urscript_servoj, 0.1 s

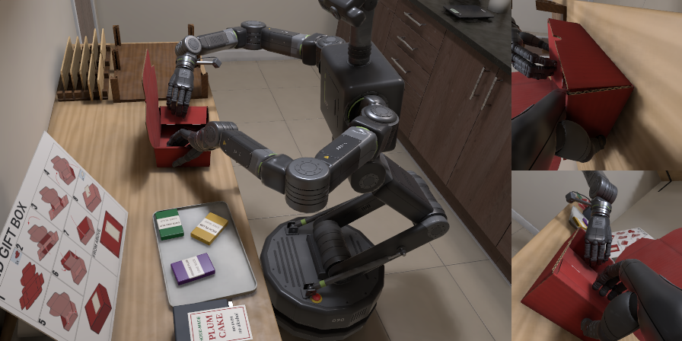R joints 89 48 -77 88 127 -51 -65, 560 -107 61, 20 36 -91, 3 93 37, 44, tips 15 18 125, 21 78 125, 4 76 125, -12 75 121, -28 77 109. L joints 101 46 -99 107 71 -34 -35, 581 99 19, 68 4 -74, 1 100 7, 6, tips 13 -38 124, 20 -60 124, 4 -58 125, -13 -58 121, -28 -61 109. Torso joints 189. Base. Camera 559 1152 853, -16 -76 -63, -99 14 7
servoj([1.5608, 0.8306, -1.3517, 1.5358, 2.2233, -0.8961, -1.1271]) # right
rq_move(138) # right
set_thumb([0.015, 0.018, 0.125]) # right
set_index([0.021, 0.078, 0.125]) # right
set_middle([0.004, 0.076, 0.125]) # right
set_ring([-0.012, 0.075, 0.121]) # right
set_little([-0.028, 0.077, 0.109]) # right
servoj([1.7666, 0.8035, -1.7202, 1.8591, 1.2305, -0.5979, -0.6181]) # left
rq_move(240) # left
set_thumb([0.013, -0.038, 0.124]) # left
set_index([0.020, -0.060, 0.124]) # left
set_middle([0.004, -0.058, 0.125]) # left
set_ring([-0.013, -0.058, 0.121]) # left
set_little([-0.028, -0.061, 0.109]) # left
set_torso([0.189])
set_base([0.000, 0.000, 0.0000])

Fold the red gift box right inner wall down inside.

servoj([1.6428, 0.8284, -1.4452, 1.6231, 2.0192, -0.8283, -0.9931]) # right
rq_move(147) # right
set_thumb([0.015, 0.022, 0.124]) # right
set_index([0.021, 0.077, 0.125]) # right
set_middle([0.004, 0.075, 0.125]) # right
set_ring([-0.012, 0.071, 0.121]) # right
set_little([-0.028, 0.073, 0.109]) # right
servoj([1.7590, 0.7987, -1.7259, 1.8520, 1.2305, -0.5952, -0.6206]) # left
rq_move(255) # left
set_thumb([0.016, -0.051, 0.119]) # left
set_index([0.020, -0.061, 0.124]) # left
set_middle([0.004, -0.054, 0.124]) # left
set_ring([-0.012, -0.056, 0.121]) # left
set_base([0.000, 0.000, 0.0001])
